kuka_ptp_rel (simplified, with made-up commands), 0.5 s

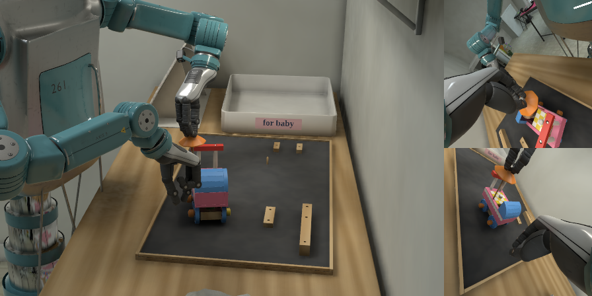R joints 60 39 -72 115 52 -60 17, 432 -61 129, 0 0 -100, 57 82 0, 0, tips 15 37 125, 16 56 125, 6 44 74. L joints 68 50 -65 123 88 -66 -27, 382 104 215, 9 -1 -100, 3 100 -1, 2, tips 15 -37 124, 24 -55 125, 6 -54 126. Torso joints 329. Base. Camera 1045 -1313 791, -36 86 -37, 92 39 1

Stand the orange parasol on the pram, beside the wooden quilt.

L: PTP_REL {A1 -2.89, A2 0.51, A3 -0.14, A4 -2.75, A5 1.54, A6 2.32, A7 -4.13}
L: GRIP(0.0)
